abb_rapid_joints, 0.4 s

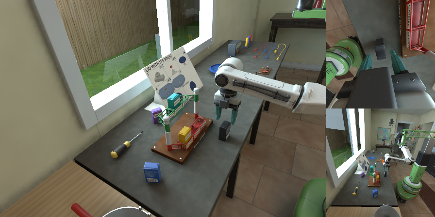R joints -108 64 86 101 -65 -99 -86, 591 355 110, 0 0 -100, 100 9 0, 55. Torso joints 461. Base. Camera 302 997 622, 61 -58 -54, -73 -67 -10
MoveAbsJ [-107.8,63.7,85.6,101.0,-64.5,-99.0,-85.7], vmax, fine, tool0;
g_MoveTo 55.5;
Set_torso [460.7];
Set_base [0.0,0.0,0.0];

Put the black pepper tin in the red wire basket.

MoveAbsJ [-108.4,60.9,88.1,98.8,-61.2,-96.1,-83.3], vmax, fine, tool0;
g_MoveTo 15.5;
Set_base [0.1,-0.1,0.0];
